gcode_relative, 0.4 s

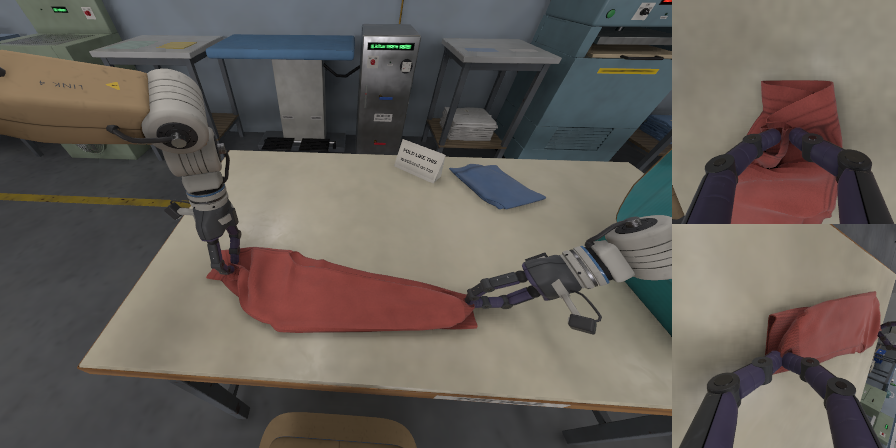R 354 -237 25, 0 71 -71, 0 71 71, 0, tips 0 -8 148, 0 5 146. L 407 235 30, -15 0 -99, 99 0 -15, 7, tips 0 13 146, 0 -11 147. Base. Camera 115 4 454, 70 4 -71, 6 -100 0

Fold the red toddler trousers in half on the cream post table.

T1 G91 G1 X0.0 Y0.0 Z0.0 A0.0 B0.0 C0.0 S0.5
T2 G91 G1 X0.0 Y0.0 Z0.0 A0.0 B0.0 C0.0 S0.0
T2 M100 (thumb) 0.0 -6.0 0.5
T2 M100 (index) 0.0 6.2 0.2
